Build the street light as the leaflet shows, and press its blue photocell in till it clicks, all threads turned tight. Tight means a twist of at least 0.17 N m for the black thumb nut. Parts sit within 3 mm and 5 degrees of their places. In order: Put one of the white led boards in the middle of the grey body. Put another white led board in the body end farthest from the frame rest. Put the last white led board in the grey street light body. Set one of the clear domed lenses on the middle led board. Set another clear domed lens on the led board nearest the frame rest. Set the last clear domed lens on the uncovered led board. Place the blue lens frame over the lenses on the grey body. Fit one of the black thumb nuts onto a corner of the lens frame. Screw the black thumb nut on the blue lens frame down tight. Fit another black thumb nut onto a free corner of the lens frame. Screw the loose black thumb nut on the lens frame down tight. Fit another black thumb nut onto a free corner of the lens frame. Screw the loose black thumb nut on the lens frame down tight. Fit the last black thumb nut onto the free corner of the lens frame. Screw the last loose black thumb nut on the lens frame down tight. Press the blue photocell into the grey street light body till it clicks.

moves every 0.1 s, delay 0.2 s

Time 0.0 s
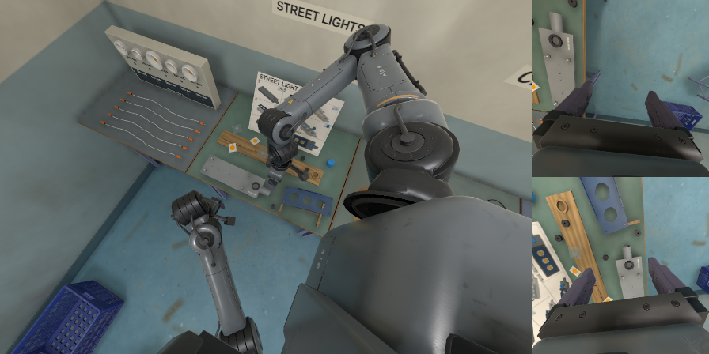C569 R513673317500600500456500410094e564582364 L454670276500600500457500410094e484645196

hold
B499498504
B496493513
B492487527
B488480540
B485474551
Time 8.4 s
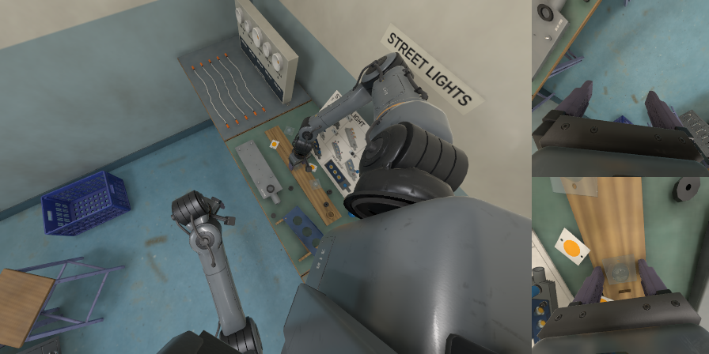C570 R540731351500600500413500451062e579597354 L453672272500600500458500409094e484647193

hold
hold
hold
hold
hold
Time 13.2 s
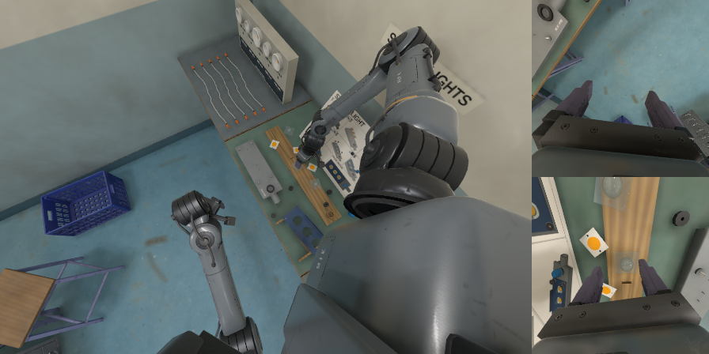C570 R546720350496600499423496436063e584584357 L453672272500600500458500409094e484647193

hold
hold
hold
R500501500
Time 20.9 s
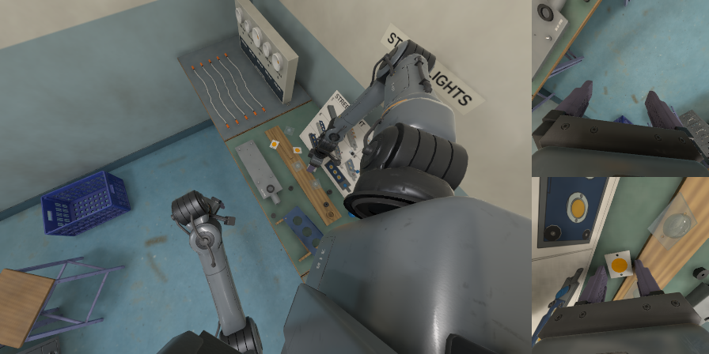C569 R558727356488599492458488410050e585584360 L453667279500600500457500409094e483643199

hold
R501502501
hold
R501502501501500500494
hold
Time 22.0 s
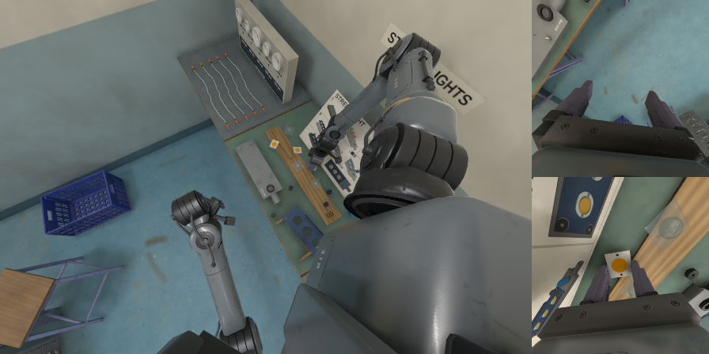C569 R557722355489599492467489406040e586580362 L453667278500600500457500409094e483643199

R454491500502456498500
R453498500502456499500
R454499501503456500500
R455498501503455500500e475525501
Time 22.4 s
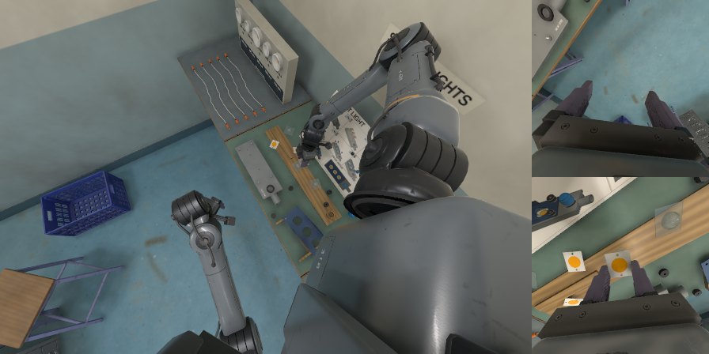C569 R541712356497599490525491404040e583579363 L453667278500600500457500409094e483643199

R455498501503455500500e472522501
R454499502502456501500
R455499501502456501500
R453498501502456502500
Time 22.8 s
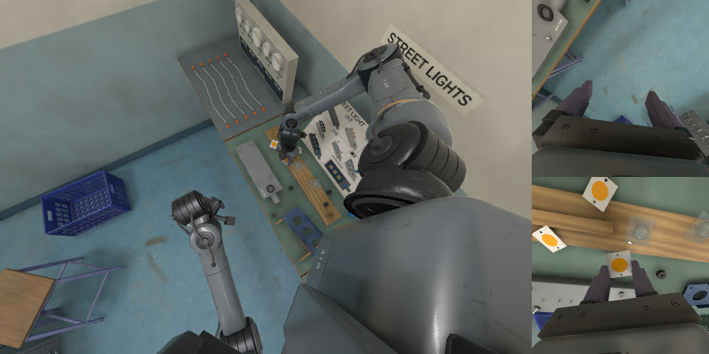C570 R522716350502600494581494441040e573594357 L453672272500600500458500409094e484647193

R451498501502456502500
R449501502502457502500
R452504501501461502500
R468512500501471502500
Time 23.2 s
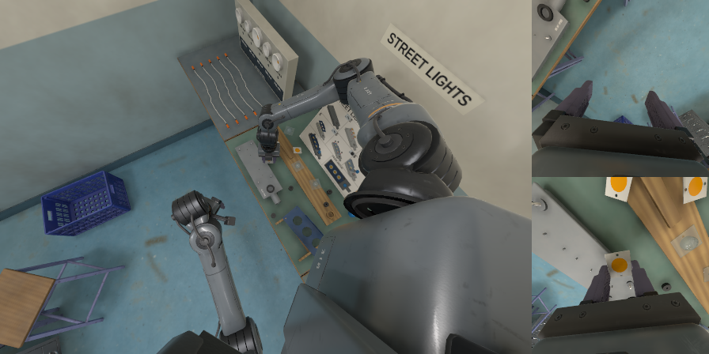C570 R501716351503600498600497504040e559603357 L453672272500600500458500409094e484647193

R486519500500483501500
R498515500500492501500
hold
hold
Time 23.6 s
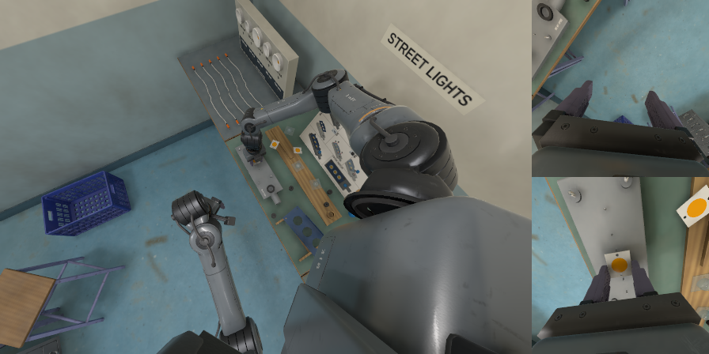C570 R487721351501600500588499547040e546608354 L453672272500600500458500409094e484647193

hold
hold
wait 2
R499503500501500500500
R498506500502500500500
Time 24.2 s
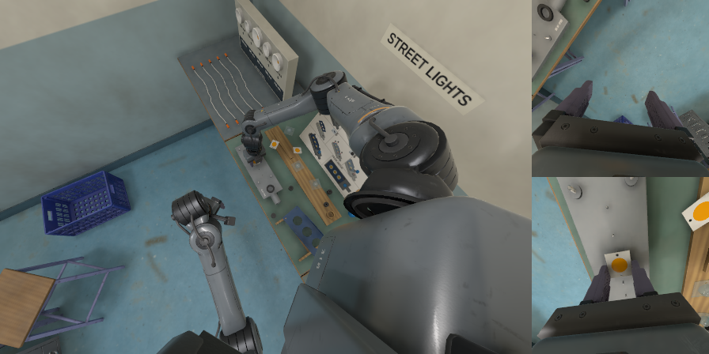C570 R486722351500600500587500549040e546609354 L453672272500600500458500409094e484647193

R499506500
R500505500
R500505500
R500505500
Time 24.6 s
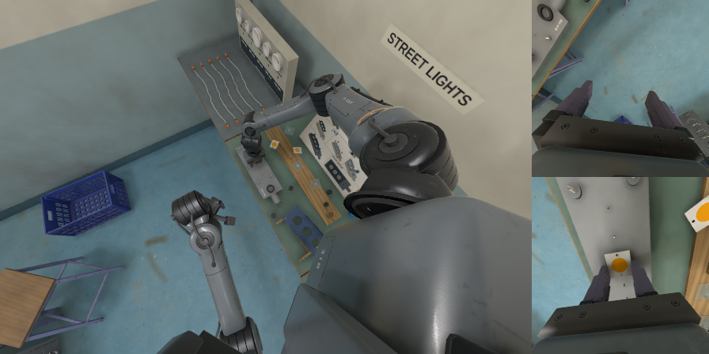C570 R486724351500600502587499549040e545610353 L453672272500600500458500409094e484647193

hold
hold
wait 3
R500500500500499500510
R500500500500499500509
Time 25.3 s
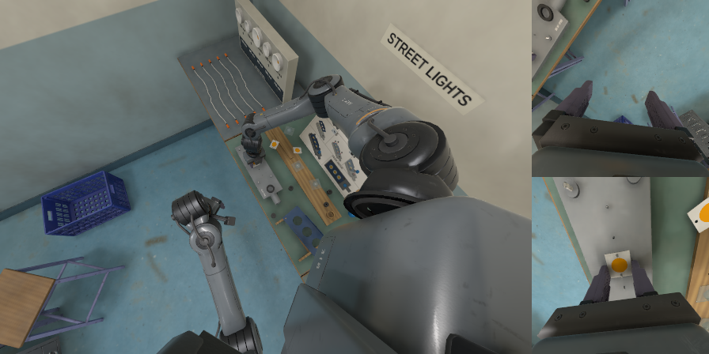C570 R486726351500600502587499549040e545611352 L453672272500600500458500409094e484647193

R500500500500500500500
hold
hold
hold
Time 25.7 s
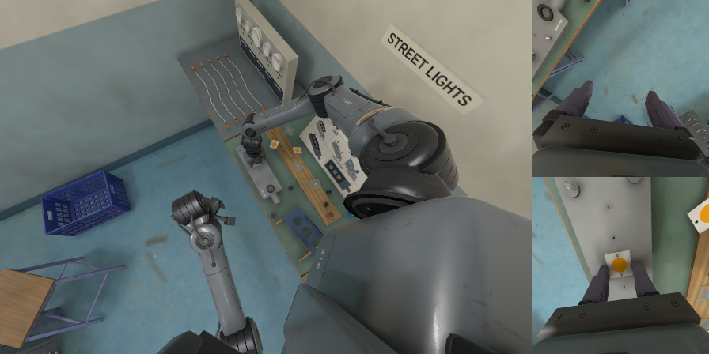C570 R486726351500600502587499549049e545610352 L453672272500600500458500409094e484647193

R501493501500502500500
R501481501501505500500
R507475511504513499500
R518478527506525498500
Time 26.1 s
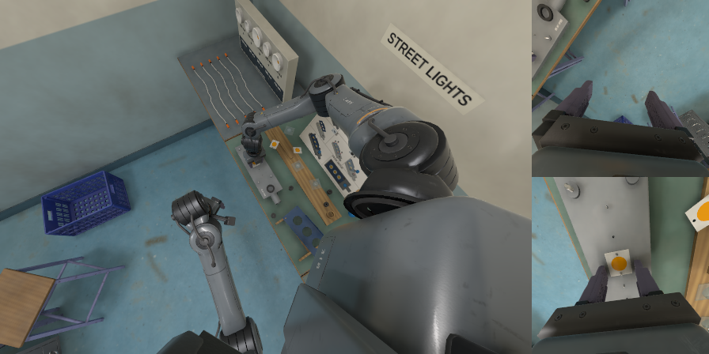C570 R486723351500600502588499547049e545610353 L453672272500600500458500409094e484647193

R528486540508535496500
R533496546509539494500e505494503
R533503545508540493500
R533506543507538493500
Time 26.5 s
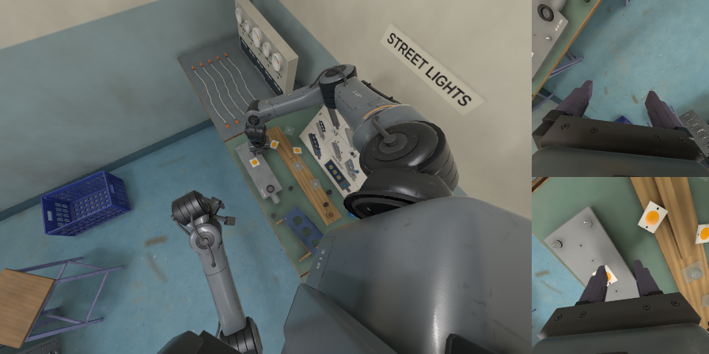C570 R493715362505599510599493515049e551605356 L453672272500600500458500409094e484647193

R527511534505530494500
R517519519503519496500
R507518506502510498500
R503509500
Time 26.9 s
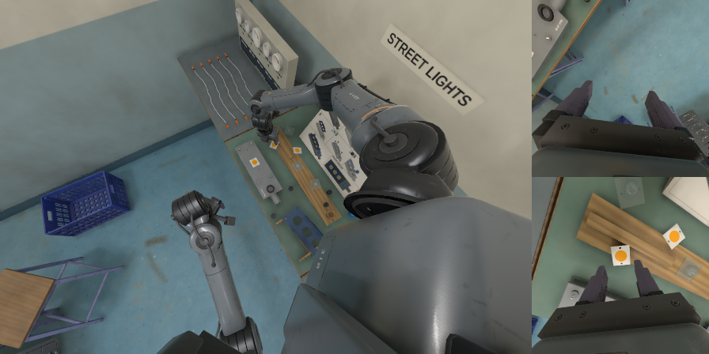C570 R508719381523597512589485457049e549607355 L453672273500600500458500409094e484647193

hold
hold
hold
hold
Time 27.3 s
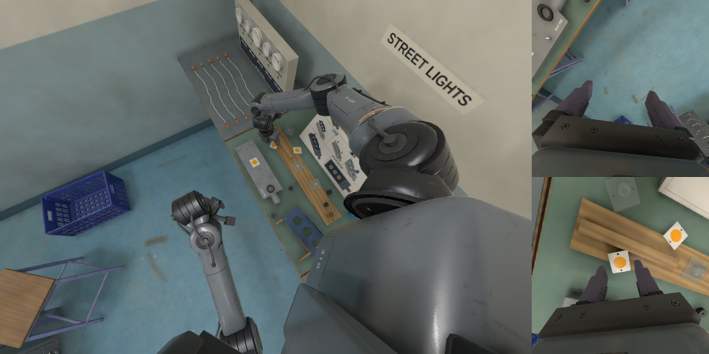C570 R510723382524596512586484452049e546610353 L453672272500600500458500409094e484647193

hold
hold
R500509499501500500496
R500517498502499501500
R502518498502499501500
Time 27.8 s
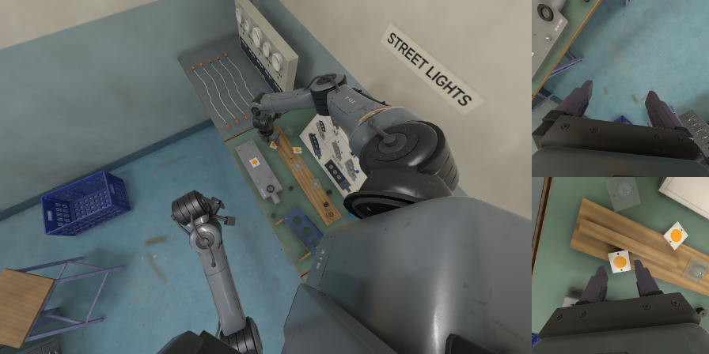C570 R509723382524596512586484452049e546610353 L453672272500600500458500409094e484647193

R503514501
R503510503
R502507501
hold
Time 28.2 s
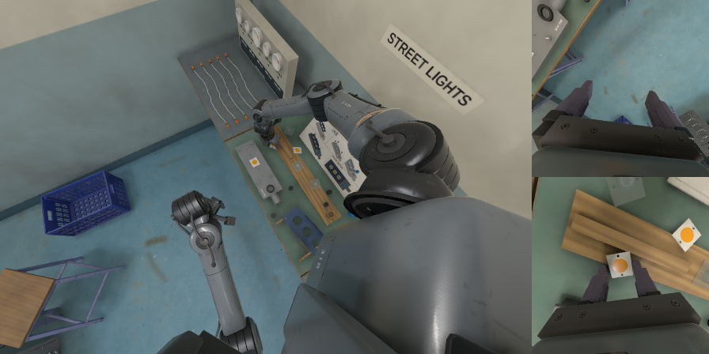C570 R510730382523596514587486452045e545613351 L453672272500600500458500409094e484647193

hold
hold
R500502500500500500491
hold
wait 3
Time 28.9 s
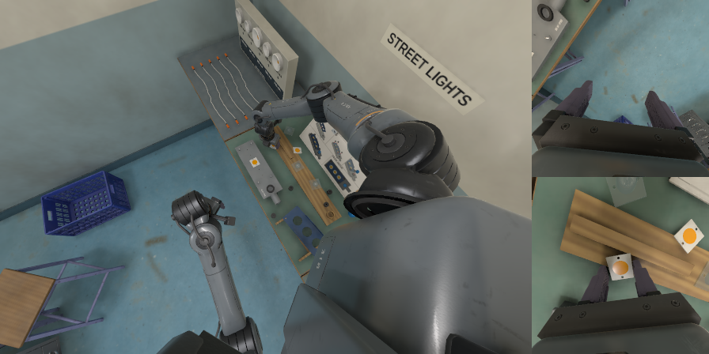C570 R510731382523596515587486452044e544614350 L453672272500600500458500409094e484647193

R500502499
hold
R500502499500500500495
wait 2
R499489498499496501500
R495476497498490502500
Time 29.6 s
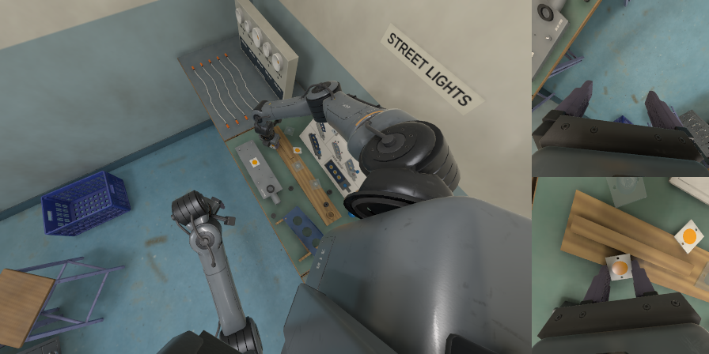C570 R510731382524596515587486452039e544614350 L453672272500600500458500409094e484647193

R483468495496480504500
R467469487494470506500
R455479480492463506500
R449490476490461506500
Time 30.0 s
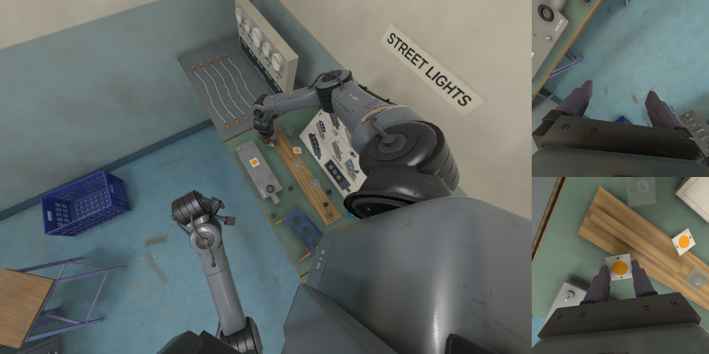C570 R505721380516598515596489474039e549608354 L453672273500600500458500409094e484647193

R447497476490463505500
R452502478491467503500
R469511485493476501500
R487518493496486501500
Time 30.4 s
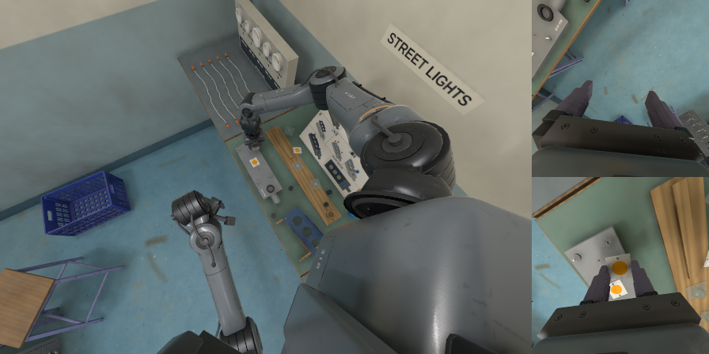C570 R483717370501600506595497531039e544605355 L453672272500600500458500409094e484647193

R498514498499494501500
R501505500500498500500
hold
hold
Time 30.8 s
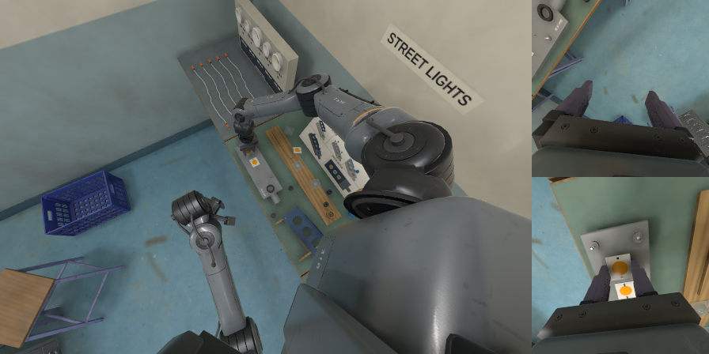C570 R477722367500600501588500548039e535609352 L453672272500600500458500409094e484647193

hold
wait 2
R501503499500500501500
R501506499501500501500
R501507499
